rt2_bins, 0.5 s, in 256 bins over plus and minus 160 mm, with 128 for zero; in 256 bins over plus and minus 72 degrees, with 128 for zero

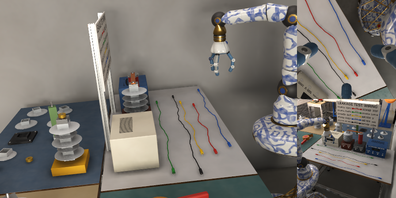R 378 -74 314, -1 -1 -100, -62 78 0, 86, tips 0 -56 147, 42 24 147, -42 24 147. Base. Camera 483 1590 787, 15 -93 -34, -99 -13 -9

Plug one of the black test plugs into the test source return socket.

0 135 229 81 129 128 172 173 128 141 121 115 121 117 140 121 117 128 128 128
